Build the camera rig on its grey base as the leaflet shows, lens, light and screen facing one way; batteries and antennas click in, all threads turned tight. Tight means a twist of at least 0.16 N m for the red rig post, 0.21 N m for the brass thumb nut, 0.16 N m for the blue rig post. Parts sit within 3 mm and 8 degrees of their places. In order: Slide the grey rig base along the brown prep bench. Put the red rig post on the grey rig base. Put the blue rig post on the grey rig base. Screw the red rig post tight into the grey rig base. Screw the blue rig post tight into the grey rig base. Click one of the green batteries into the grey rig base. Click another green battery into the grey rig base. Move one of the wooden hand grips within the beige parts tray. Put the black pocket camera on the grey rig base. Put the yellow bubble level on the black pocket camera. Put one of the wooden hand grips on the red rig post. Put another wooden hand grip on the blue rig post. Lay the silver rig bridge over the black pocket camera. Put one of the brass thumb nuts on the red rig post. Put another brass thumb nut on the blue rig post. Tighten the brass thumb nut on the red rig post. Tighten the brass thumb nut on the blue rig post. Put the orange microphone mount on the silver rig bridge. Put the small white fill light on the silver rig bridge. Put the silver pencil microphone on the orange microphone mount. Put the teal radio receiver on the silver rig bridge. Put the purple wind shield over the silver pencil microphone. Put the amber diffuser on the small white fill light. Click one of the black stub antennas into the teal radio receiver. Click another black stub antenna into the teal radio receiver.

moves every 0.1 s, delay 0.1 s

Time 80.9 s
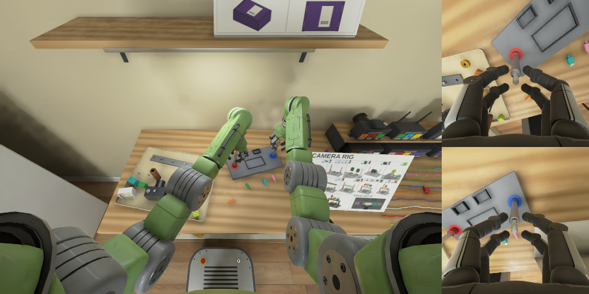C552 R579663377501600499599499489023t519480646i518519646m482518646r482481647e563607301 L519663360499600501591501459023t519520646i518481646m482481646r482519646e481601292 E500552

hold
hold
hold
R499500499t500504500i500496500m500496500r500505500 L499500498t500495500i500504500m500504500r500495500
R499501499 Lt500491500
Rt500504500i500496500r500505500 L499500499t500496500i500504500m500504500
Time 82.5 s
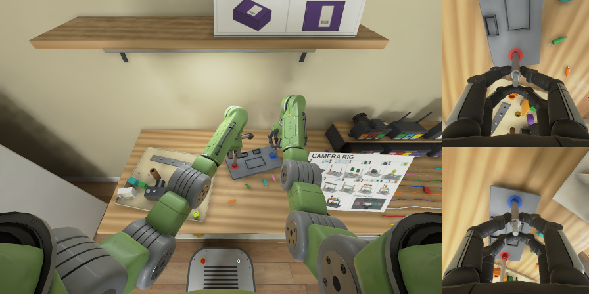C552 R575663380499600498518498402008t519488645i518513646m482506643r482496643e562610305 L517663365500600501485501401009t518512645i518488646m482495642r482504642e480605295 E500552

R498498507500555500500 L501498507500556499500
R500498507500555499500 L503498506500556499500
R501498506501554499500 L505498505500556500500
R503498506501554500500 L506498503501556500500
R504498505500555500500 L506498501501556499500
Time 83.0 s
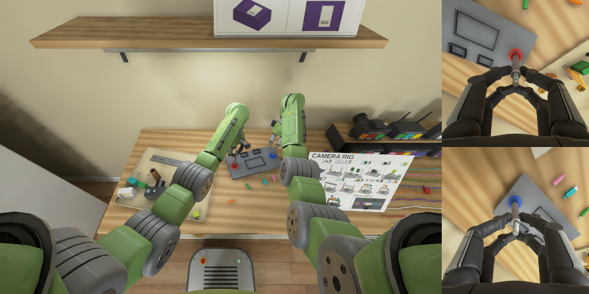C552 R577663384498600499424498435008t519488645i518513646m482506643r482496643e563611308 L520663368501600500406501465009t518512645i518487646m482495642r482504642e483606299 E500552

R506498503500555500500e502496506 L507498500500556499500e506506507
R506497502500555499500 L507498498500556500500
R507497501500554499500 L507497496500555500500
R507497499501554500500 L506498495500555500500
R507497497501555499500 L505498493500556500500
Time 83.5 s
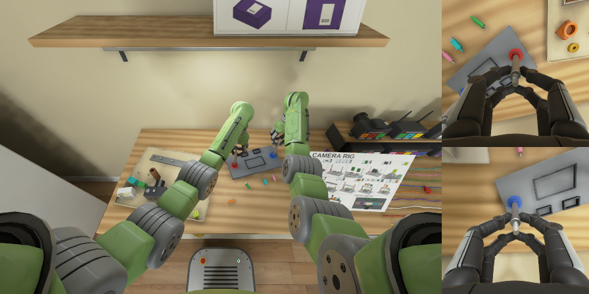C552 R580663385498600501402498522008t519488645i518513646m482506643r482496643e565611309 L524663368500600499417501556009t518512645i518487646m482495642r482504642e485608301 E500552

R507497496500555499500 L504498491500556500500
R506497495500555500500 L502498491500556500500
R506497494501555499500 L501498490500556500500
R505497494500555499500 L500498490500556500500
R506497494500551499500i500460470m500466475r500534474 L501498492500552500500
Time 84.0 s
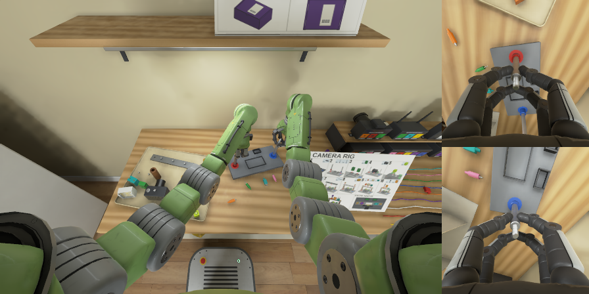C552 R583662382500600501479499598000t520495643i518504643m482506643r482496643e567615307 L525663363499600499518501598000t519506643i518496642m482495642r482504642e488612299 E500552

R508497496500532499500t499521487i500467477m500467478r500533477 L505497495500533499500i500534474m500535474r500465474
R507498497501512500500t499519488i500470479m500469480r500530479 Lt500477486i500532477m500533477r500467476
R507498498t499494504i500504503m500504503r500496503 Lt500506504i500493504m500495504r500506504
Rt499503499i500489496m500490496r500510496 L505498497500500500500t500501501i500504500m500504500r500496500
Rt499513493i500477487m500477487r500522487 Lt499489495i500519490m500520490r500481490
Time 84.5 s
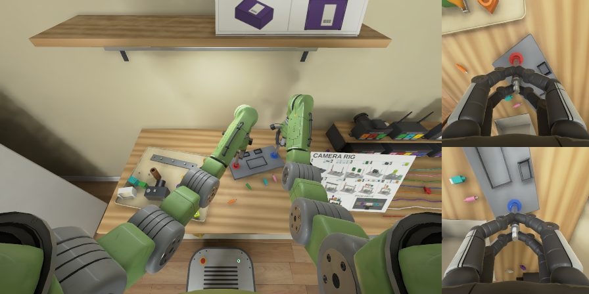C552 R583662381500600502498498600000t519493644i518505645m482507644r482495644e567616306 L525662363499600500537501593000t519508645i518494644m482493645r482506645e487613297 E500552

Rt499493502i500509502m500507502r500491502 Lt499503502i500495502m500496502r500504502
Rt499486502i500518502m500513502r500485502 L504499497t499507502i500491502m500492502r500509502
R506498497t499482502i500524502m500518502r500480502 Lt499513502i500485502m500486502r500515502
Rt500484501i500522500 Lt500515501i500484501m500484501r500516501
Rt500493501i500508501 Lt500511500i500488500
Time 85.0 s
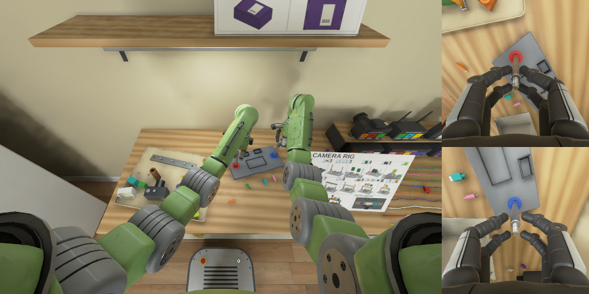C552 R584662381500600502498498600037t518475646i518527646m482522646r482477646e566616306 L525662362499600499537501593025t518521647i518480646m482480647r482520647e486613298 E500552

Rt500499500i500500501 Lr500507500
R497499500500498498500i500496500 L496500499500498498500t500502500i500497500
R495501500500490488500 L495502500497490488500
R494504500502482478500 L495505502495481478500
R493506500505478474500 L494506503495478473500
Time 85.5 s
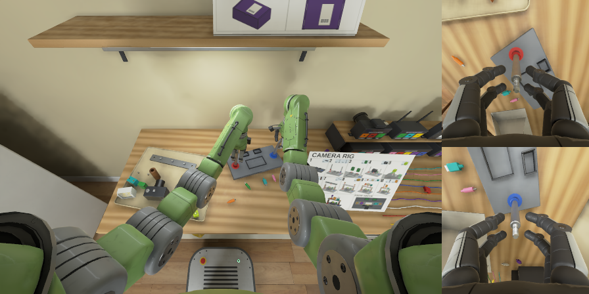C552 R583664382521598506479499598034t518475646i518525646m482524646r482475646e561619304 L525664363521598497518500598033t519525647i518476646m482476647r482524647e480616297 E500552

R493507499507477474500 L493507501497478472500
R494509498509478474500 L494509500499478473500
R495513497510480476500 L495513499500479475500
R497526498507487485500 L497526499501486484500
R499538499 L498539500501495493500
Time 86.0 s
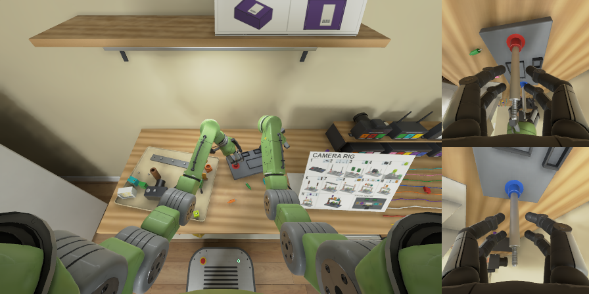C552 R582673383550581530448500586034t518475646i518525646m482524646r482475646e552634289 L524673365557581509485500599033t519525647i518476646m482476647r482524647e467631287 E500552

R500538500501499499500 L500538501
R500530500 L500529501
R500516499 L499515499
L499504497
L499499497
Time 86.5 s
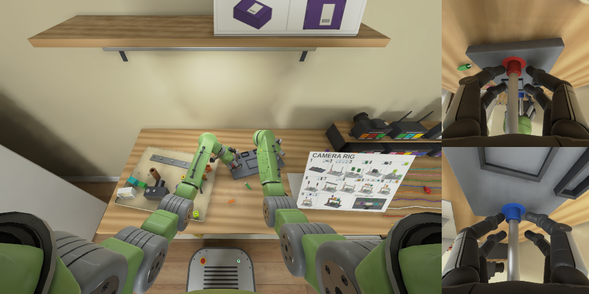C552 R582684382550581531448500585034t518475646i518525646m482524646r482475646e551636285 L524684364558581509485500599033t519525647i518476646m482476647r482524647e465633284 E500552

hold
hold
hold
R500500501 L500500501
R500500501
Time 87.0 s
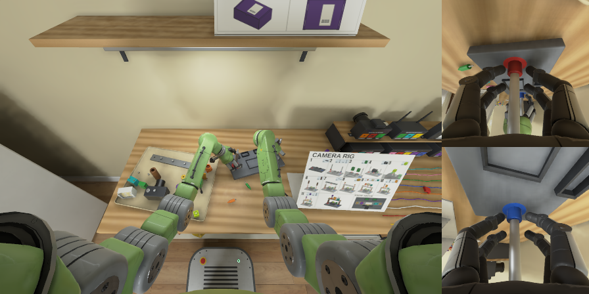C552 R582684383550581531448500585034t518475646i518525646m482524646r482475646e551636286 L524684365558581509485500599033t519525647i518476646m482476647r482524647e465633285 E500552

hold
hold
L500493499
L500489499
R500499499 L502492498
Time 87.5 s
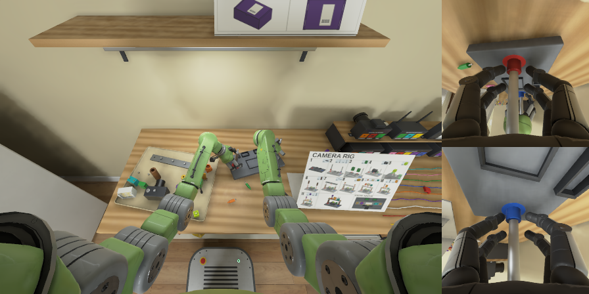C552 R582684383550581531448500585034t518475646i518525646m482524646r482475646e551636286 L524682365558581509485500599033t519525647i518476646m482476647r482524647e466633285 E500552

L505498498
L504504499
L501509499
L500507498
hold
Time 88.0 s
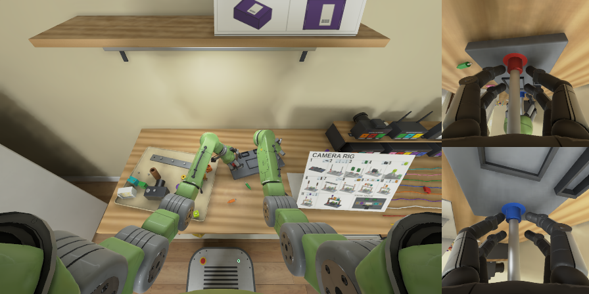C552 R582684383550581531448500585034t518475646i518525646m482524646r482475646e551636286 L526684365558581509485500599033t519525647i518476646m482476647r482524647e466633285 E500552

hold
L499499499
hold
hold
hold
L499499498
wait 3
R500493499 L500499499
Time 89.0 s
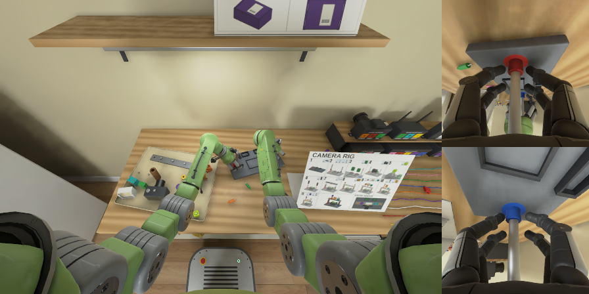C552 R582684383550581531448500585034t518475646i518525646m482524646r482475646e551636286 L526684364558581509485500599033t519525647i518476646m482476647r482524647e466633285 E500552

R500488499
R501491499
R503498499
R502504499
R500509499
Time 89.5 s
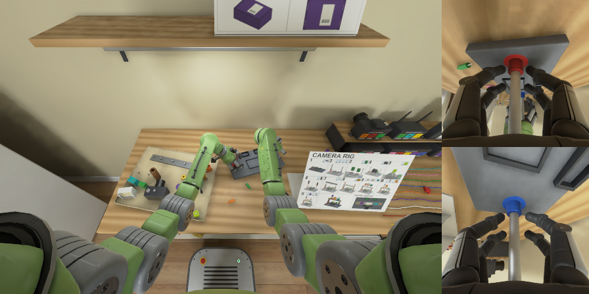C552 R583682383550581530448500585034t518475646i518525646m482524646r482475646e552636286 L526684364558581509485500599033t519525647i518476646m482476647r482524647e466633285 E500552

R499507499
hold
hold
hold
R500499499
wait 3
